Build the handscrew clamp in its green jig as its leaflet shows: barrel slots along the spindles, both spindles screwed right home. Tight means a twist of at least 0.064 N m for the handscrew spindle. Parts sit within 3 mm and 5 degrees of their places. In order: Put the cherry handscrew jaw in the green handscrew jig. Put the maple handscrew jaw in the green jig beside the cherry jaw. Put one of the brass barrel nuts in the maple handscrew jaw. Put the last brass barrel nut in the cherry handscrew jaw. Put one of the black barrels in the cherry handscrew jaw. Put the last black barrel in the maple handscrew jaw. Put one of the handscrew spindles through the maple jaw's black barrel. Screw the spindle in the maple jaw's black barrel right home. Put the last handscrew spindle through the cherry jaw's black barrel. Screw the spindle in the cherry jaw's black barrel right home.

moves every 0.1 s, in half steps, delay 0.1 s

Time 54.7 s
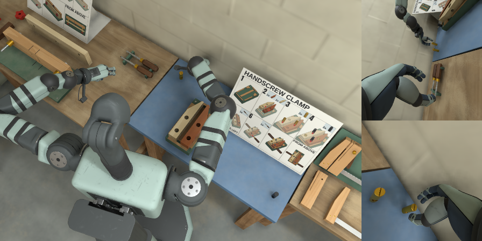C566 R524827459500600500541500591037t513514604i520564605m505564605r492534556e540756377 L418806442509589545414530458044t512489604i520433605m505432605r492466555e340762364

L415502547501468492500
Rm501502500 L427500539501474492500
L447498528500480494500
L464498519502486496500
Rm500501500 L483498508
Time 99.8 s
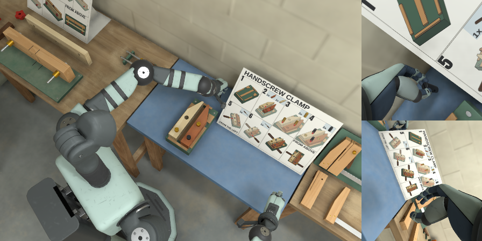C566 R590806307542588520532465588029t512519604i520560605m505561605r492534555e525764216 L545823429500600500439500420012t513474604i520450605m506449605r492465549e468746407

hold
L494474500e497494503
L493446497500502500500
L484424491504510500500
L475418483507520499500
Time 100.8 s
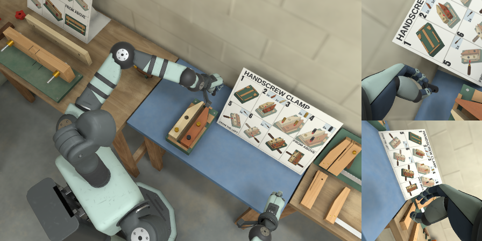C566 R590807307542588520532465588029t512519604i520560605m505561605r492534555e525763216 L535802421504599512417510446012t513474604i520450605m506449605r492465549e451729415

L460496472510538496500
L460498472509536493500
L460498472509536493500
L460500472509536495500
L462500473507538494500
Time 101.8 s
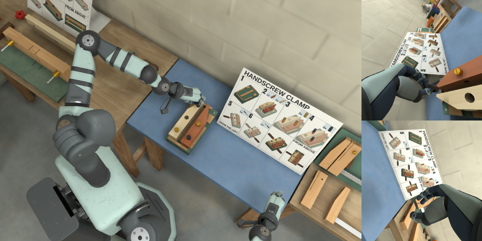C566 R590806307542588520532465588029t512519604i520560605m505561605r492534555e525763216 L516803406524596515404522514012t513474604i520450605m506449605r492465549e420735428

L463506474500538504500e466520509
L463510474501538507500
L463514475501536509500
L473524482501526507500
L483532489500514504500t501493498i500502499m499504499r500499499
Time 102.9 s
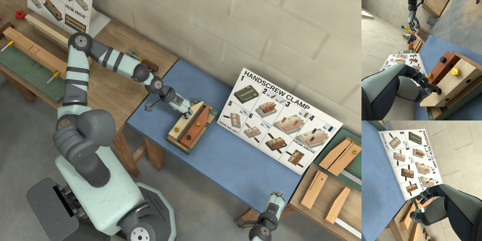C566 R590806307542588520532465588029t512519604i520560605m505561605r492534555e525763216 L506810398522597508413516547012t513474604i520450605m505449606r492464548e415739430

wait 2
L498504504506504496500
L498506506509506493500t499494499
L498508504507504494500
L497506501
L496506500
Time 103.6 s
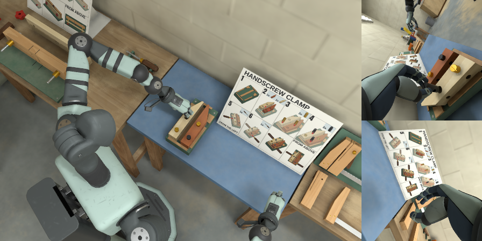C566 R590806307542588520532465588029t512519604i520560605m505561605r492534555e525763216 L507811399525596512415516550012t513474604i520450605m505449606r492464548e414740430

L496506500
L496504498
L496502498
L494502498499500502500
L494502498498500506500
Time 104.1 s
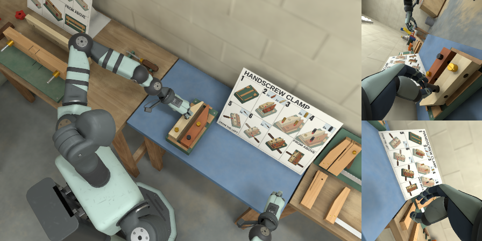C566 R590806307542588520532465588029t512519604i520560605m505561605r492534555e525763216 L506813399525596512415516550012t513474604i520450605m505449606r492464548e414741430

L502500501495500513500
L508498506491500520500
L512500507490500524500
L510504507490500524500
L507506505492500518500
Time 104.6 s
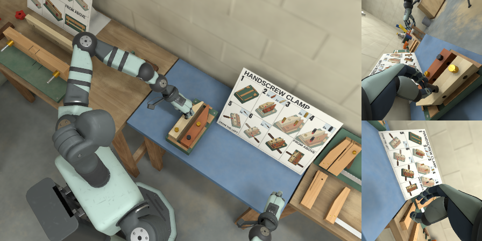C566 R590806307542588520532465588029t512519604i520560605m505561605r492534555e525763217 L508813400510599505413506549012t513474604i520450605m505449605r492464548e422737428

L503508503495500511500
hold
L497506501
hold
hold
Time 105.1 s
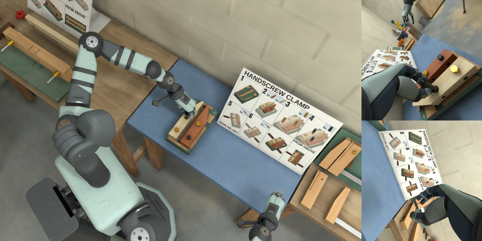C566 R590806307542588520532465588029t512519604i520560605m505561605r492534555e525763217 L509813400503600502413502549011t513474604i520450605m505450605r492464548e425736428

hold
L497494501
L497484501
L494484500503500493500
L490490498507498483500
L487496495510500476500e465522511
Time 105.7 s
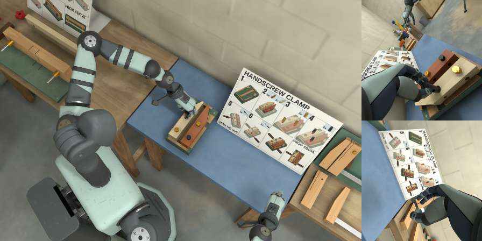C566 R590807307542588520532465588029t512519604i520560605m505561605r492534555e525763216 L508811400508600505413505549012t513474604i520450605m505449605r492464548e422736428

L487500495511500474500
L488502497509500478500
L492502499506500485500
L496500498504500491500
hold
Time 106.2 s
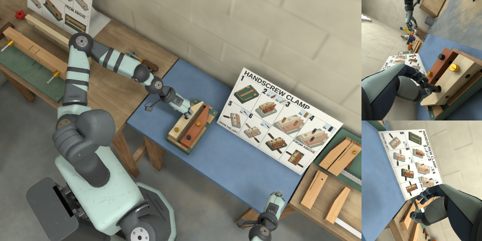C566 R590806307542588520532465588029t512519604i520560605m505561605r492534555e525763216 L507811399525596512415516550012t513474604i520450605m505449605r492464548e414740430

L496498498
hold
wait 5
L500500500
hold
hold
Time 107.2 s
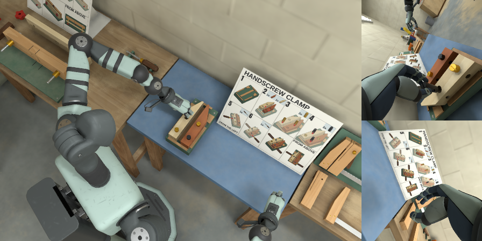C566 R590806307542588520532465588029t512519604i520560605m505561605r492534555e525763216 L507812399525596512415516550012t513474604i520450605m505449605r492464548e415741430

hold
L496504500496500500500
L496506500493498501500
L496508500
L496506500
L496506498
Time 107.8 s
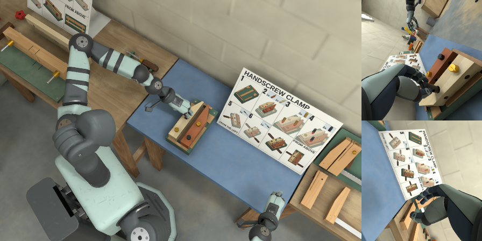C566 R590806307542588520532465588029t512519604i520560605m505561605r492534555e525763216 L507813399524597510414517548012t513474604i520450605m505449605r492464548e414742431

L494502498
L494502498499500502500
L496502500498500506500
L501500503495500513500
L507500505491500520500
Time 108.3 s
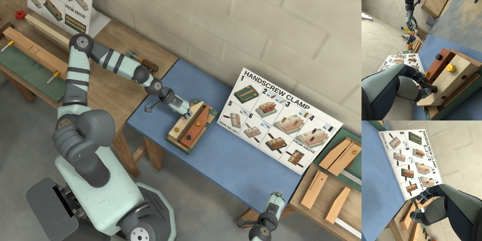C566 R590806307542588520532465588029t512519604i520560605m505561605r492534555e525763217 L506814399522597508414515548012t513474604i520450605m505450605r492464548e416741430

L511500505490500524500
L511502505490500524500
L508506506492500518500
L504508506496500509500
L498508504498500504500
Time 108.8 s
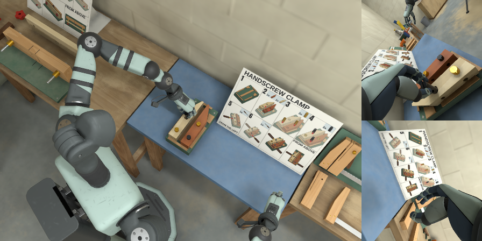C566 R590807306542588520532465588029t512519604i520560605m505561605r492534555e525763217 L508814400504600500412503548012t513474604i520450605m505450605r492464548e425737428

L497506501
hold
hold
hold
L497492501
L497482501
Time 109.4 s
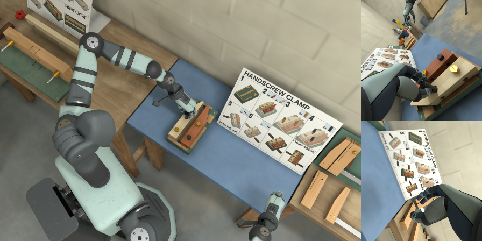C566 R590806307542588520532465588029t512519604i520560605m505561605r492534555e525763217 L508814400502600500412502548012t513474604i520450605m505450605r492464548e425737428

L494482498504500491500
L491490496507500483500
L486498496509500478500
L486500496511500474500
L489502495508500477500
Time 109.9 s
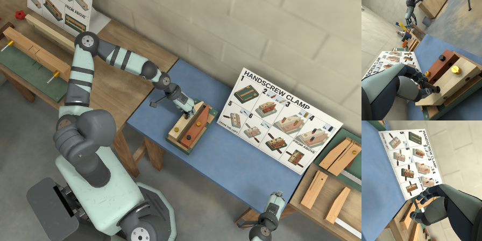C566 R590806307542588520532465588029t512519604i520560605m505561605r492534555e525763216 L507812400515599505413510548012t513474604i520450605m505450605r492464548e418738430

L491502496504500484500
L494500498504500491500
hold
hold
hold
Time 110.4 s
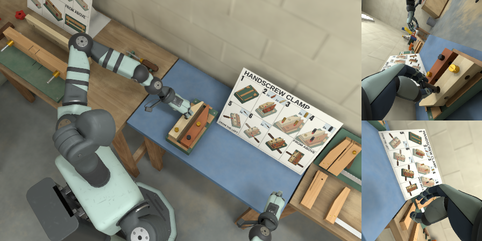C566 R590806307542588520532465588029t512519604i520560605m505561605r492534555e525763216 L507812399525596509414517548012t513474604i520450605m505450605r492464548e414741430

hold
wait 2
L497502503492500503500
L498506504487502505500
L498508504
L497508501497500501500
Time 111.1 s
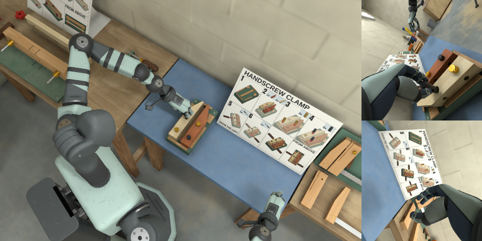C566 R590806307542588520532465588029t512519604i520560605m505561605r492534555e525763216 L507814400522597503414518548012t513474604i520450605m505450605r492464548e415742430

L496506498
L494502498
L493500497499500502500
L494500500498500506500e504502500
L500500500495500513500e520498498
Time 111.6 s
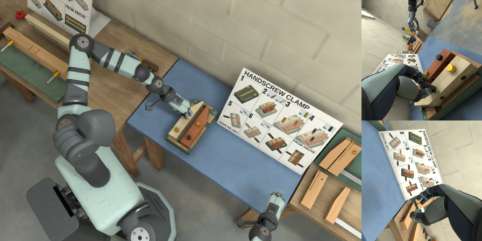C566 R590806307542588520532465588029t512519604i520560605m505561605r492534555e525763216 L506815399520598503414517548012t513474604i520450605m505450605r492464548e415742431

L507498503491500520500
L510498507490500524500t501493498i499503500
L508500506490500524500
L507502503493500517500
L504504502496500509500
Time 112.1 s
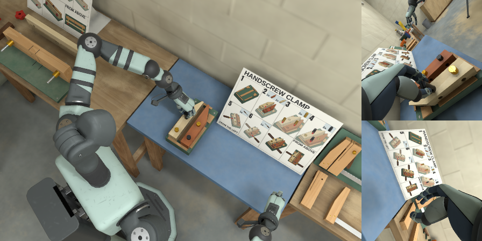C566 R590807307542588520532465588029t512519604i520560605m505561605r492534555e525763216 L508815400502600494412504547012t513474604i520450606m505450605r492464548e424739429

hold
L497500501
hold
hold
hold
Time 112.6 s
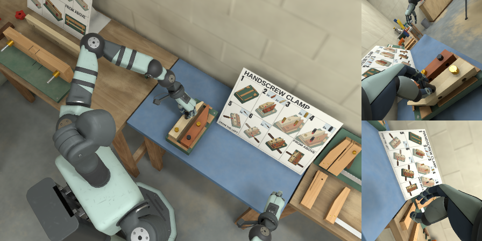C566 R590806307542588520532465588029t512519604i520560605m505561605r492534555e525763216 L508816400500600493412503547012t513474604i520450606m505450605r492464548e425739429

L497514501
L497526501500502500500
L497524501
L497514501t499495498i500503499m500503499
L496506500t500498500i500501500m500501500
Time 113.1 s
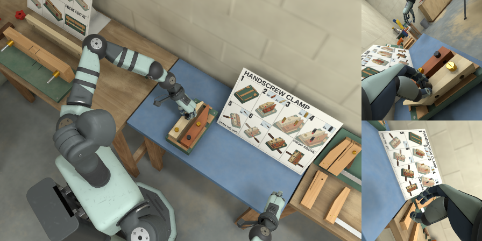C566 R590807307542588520532465588029t512519604i520560605m505561605r492534555e525763216 L508821400500600493412503548012t513474604i520450606m505450606r492464548e427741429

L496502498t500501500i500499500m500499500
hold
Lt500501500i500499500m500499500
Lt500501500i500499500m500499500
Lt500503500i500497500m500496500
